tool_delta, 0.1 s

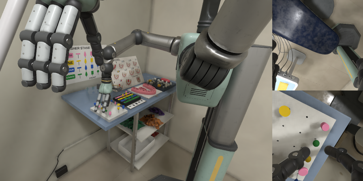R -154 437 773, 0 99 -11, -17 -11 -98, 23, tips 0 -22 144, 23 102 130, 0 19 146, -23 101 131. L -96 63 247, 0 100 0, 25 0 97, 126, tips 0 76 145, 23 -74 147, 0 -74 147, -23 -74 147. Base. Camera 520, 3 39 92, 100 -7 0

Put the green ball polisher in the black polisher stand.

R500498509500500500501t500499500i500501499m500501501r500503498 L500500500500500500500 B500500500
